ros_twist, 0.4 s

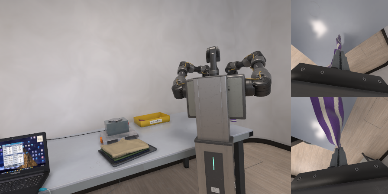R 575 -82 270, -1 0 -100, 100 -4 -1, 2. L 585 155 270, -1 0 -100, 100 -2 -1, 3. Base. Camera -1184 -181 545, 85 51 -12, 50 -86 -11

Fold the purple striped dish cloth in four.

right_twist: {linear: {x: 0.029, y: 0.004, z: 0.005}, angular: {x: -0.01, y: 0.01, z: 0.07}}
right_gripper: {position: 0.002}
left_twist: {linear: {x: 0.011, y: 0.006, z: 0.003}, angular: {x: 0.00, y: 0.00, z: 0.02}}
left_gripper: {position: 0.006}
cmd_vel: {linear: {x: 0.000, y: 0.000}, angular: {z: 0.000}}
